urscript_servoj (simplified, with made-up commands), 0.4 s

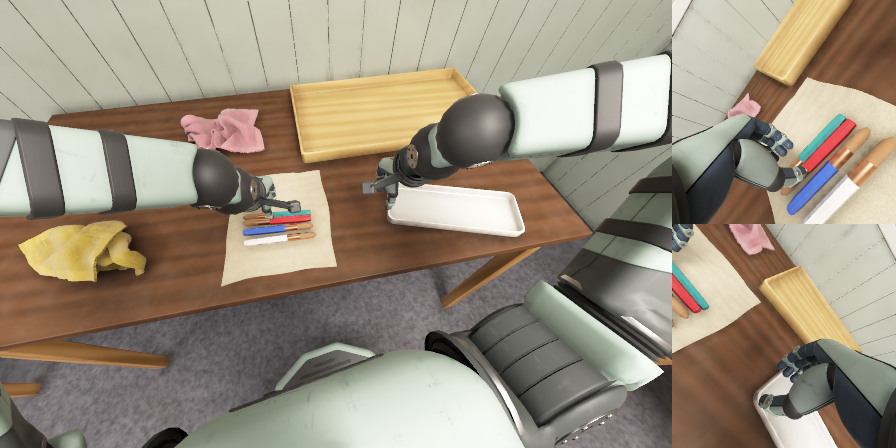R joints 157 44 46 139 65 -3 4, 404 -224 122, -8 3 -100, 98 -16 -9, 37, tips 13 15 105, 17 64 106, 3 64 105, -10 64 103. L joints 141 5 47 116 39 6 4, 483 12 73, 0 0 -100, -98 21 0, 25, tips 13 -20 105, 17 -58 106, 3 -58 105, -11 -58 102. Torso joints 602. Base. Head -18 57. Camera 125 -29 521, 51 -16 -84, -30 -95 0
right: servoj([2.7404, 0.7657, 0.8051, 2.4336, 1.1298, -0.0490, 0.0784])
right: rq_move(138)
right: set_thumb([0.013, 0.015, 0.105])
right: set_index([0.017, 0.064, 0.106])
right: set_middle([0.003, 0.064, 0.105])
right: set_ring([-0.010, 0.064, 0.103])
left: servoj([2.4530, 0.0944, 0.8174, 2.0308, 0.6791, 0.1029, 0.0621])
left: rq_move(175)
left: set_thumb([0.013, -0.020, 0.105])
left: set_index([0.017, -0.058, 0.106])
left: set_middle([0.003, -0.058, 0.105])
left: set_ring([-0.011, -0.058, 0.102])
set_torso([0.602])
set_base([0.000, 0.000, 0.0000])
set_head([-0.3081, 0.9940])

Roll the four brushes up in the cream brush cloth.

right: servoj([2.7348, 0.7712, 0.7990, 2.4253, 1.1278, -0.0441, 0.0651])
right: set_thumb([0.013, 0.014, 0.105])
right: set_index([0.017, 0.065, 0.106])
left: servoj([2.4466, 0.0878, 0.8163, 2.0178, 0.6785, 0.0978, 0.0588])
left: rq_move(173)
left: set_middle([0.003, -0.059, 0.105])
set_base([-0.037, 0.076, -0.1099])
